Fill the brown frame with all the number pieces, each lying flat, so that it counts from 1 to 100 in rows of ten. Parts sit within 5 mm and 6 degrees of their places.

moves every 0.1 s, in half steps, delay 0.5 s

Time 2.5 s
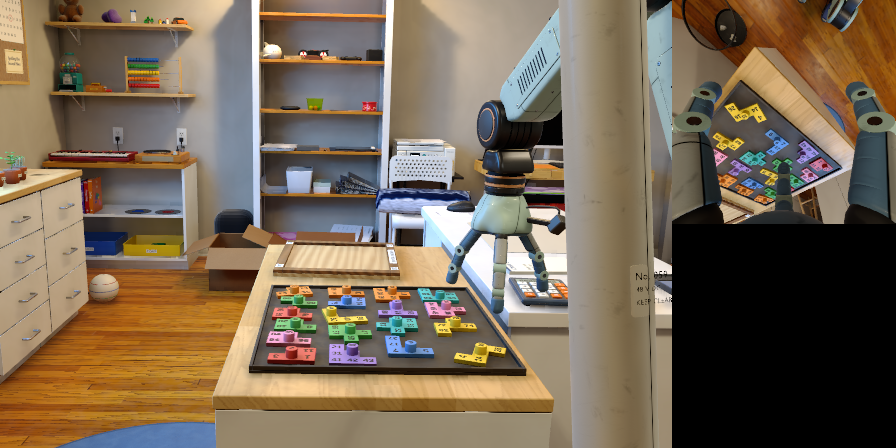C512 R559574481500600501404500473142t500418647i571541647m429541647e576468407

hold
B501501500
B502503502
B504506504
B506509506
B509511507
B511514509
B513517511
B515520512
B516522514
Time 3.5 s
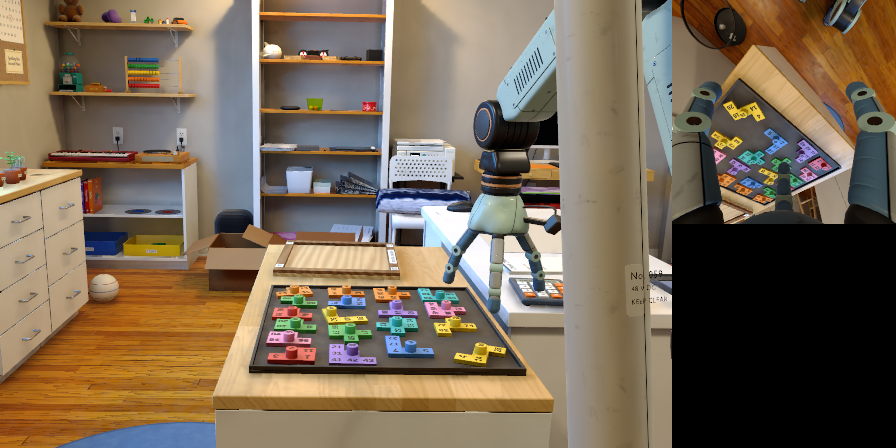C512 R557574481500600501404500472142t500418647i571541647m429541647e573468408

B518524515
B520527517
B521529518
B522531519
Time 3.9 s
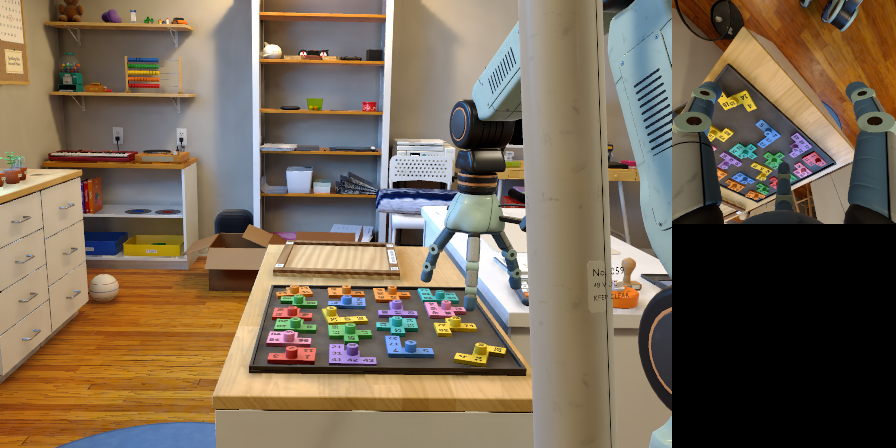C512 R546574483500600501405500469142t500418647i571541647m429541647e564468411

B524532520
B525534522
B526536523
B527537523
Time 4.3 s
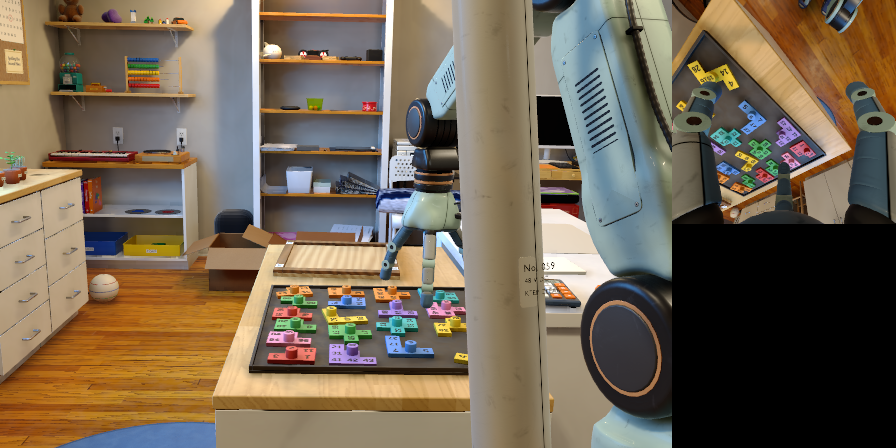C512 R528574486500600501406500465142t500418647i571541647m429541647e549468415

B528538523
B528539525
B528539525
B529540525
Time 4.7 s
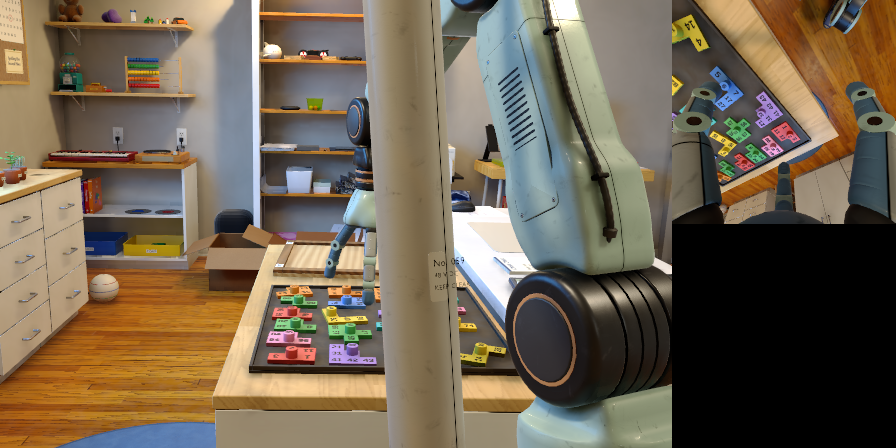C512 R504574488500600501409500459142t500418647i571541647m429541647e529468419

B530541525
B529540525
B529540525
B528539525
